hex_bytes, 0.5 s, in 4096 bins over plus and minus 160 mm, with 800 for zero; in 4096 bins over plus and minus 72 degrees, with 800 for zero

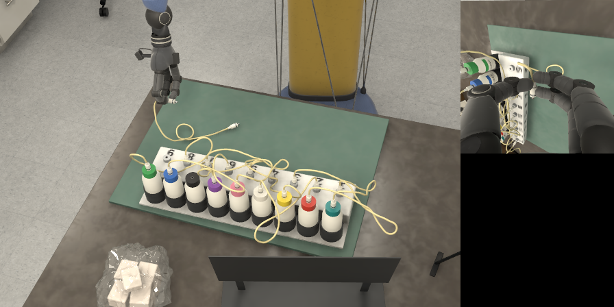R -307 1378 1376, -3 93 -38, 26 37 89, 0, tips 0 -18 160, 15 2 160, -15 7 161. Base. Camera 1548, -6 77 64, 100 8 0

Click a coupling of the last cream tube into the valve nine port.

7C377A7DC8DC7DDB8DFFF800800800800800800800800800800800800
